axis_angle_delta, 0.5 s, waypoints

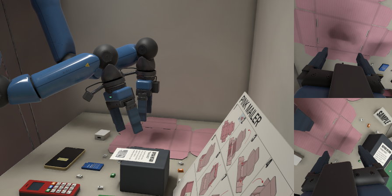R 487 -52 893, 33 -2 -94, 66 -71 24, 94. L 508 113 893, 0 0 -100, 0 -100 0, 94. Base. Camera 705 -1027 1233, -16 96 -24, 98 17 3

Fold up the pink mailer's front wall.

right position: 0.0 0.0 -1.1
left position: 0.0 0.0 -1.1
